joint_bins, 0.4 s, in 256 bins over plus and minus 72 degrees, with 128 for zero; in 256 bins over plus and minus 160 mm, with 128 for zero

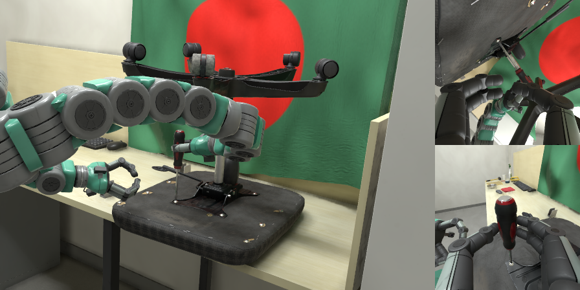R joints 42 22 -5 12 -105 -31 157, 783 -346 241, 39 88 -28, 91 -41 -2, 25, tips 0 -21 144, 12 21 146, -12 20 146. L joints -30 16 -12 30 5 -24 -114, 683 -266 156, 75 -65 -13, 57 53 63, 12, tips 0 15 129, 12 -14 130, -12 -14 130. Camera -406 -931 591, 90 36 -25, 39 -92 7

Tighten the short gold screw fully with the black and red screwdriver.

128 128 128 128 128 128 128 21 128 128 128 128 128 128 128 128 128 128 128 128 128 128 128 128 25 128 128 128 128 128 128 128 128 128
